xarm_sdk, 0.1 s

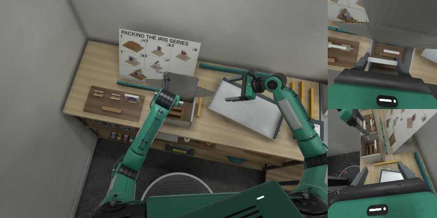R 596 -215 255, 18 69 -70, 97 -24 1, 90. L 595 72 183, 39 -8 -92, -23 -97 -1, 76. Base. Camera 163 126 1270, 33 -3 -94, -4 -100 2
right.set_servo_cartesian([596.3, -215.2, 254.7, 179.2, -45.3, 76.4])
right.set_gripper_position(694)
left.set_servo_cartesian([594.8, 71.7, 182.7, -179.3, -23.3, -13.8])
left.set_gripper_position(585)
base.move(0.0, 0.0, 0.0)

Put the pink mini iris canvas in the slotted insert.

right.set_servo_cartesian([596.3, -215.3, 254.7, 179.2, -45.3, 76.4])
left.set_servo_cartesian([584.4, 39.1, 175.9, -179.5, -23.3, -13.8])
left.set_gripper_position(555)
